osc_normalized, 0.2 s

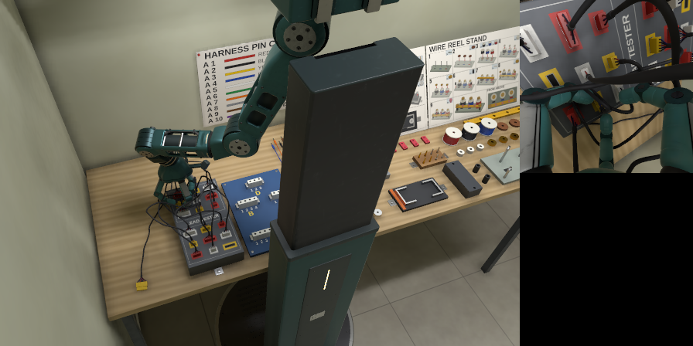R 227 270 840, -40 1 -92, -60 76 27, 37, tips 0 -26 136, 23 13 136, -23 13 136. Base. Camera -630 386 1924, 61 -26 -75, -38 -93 2

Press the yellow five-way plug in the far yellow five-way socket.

[-0.002, -0.004, -0.020, -0.003, -0.003, 0.015, 0.48, 0.000, 0.000, 0.000, 0.000, 0.000, 0.000, 0.000, 0.000, 0.000, 0.000, 0.000, 0.000]
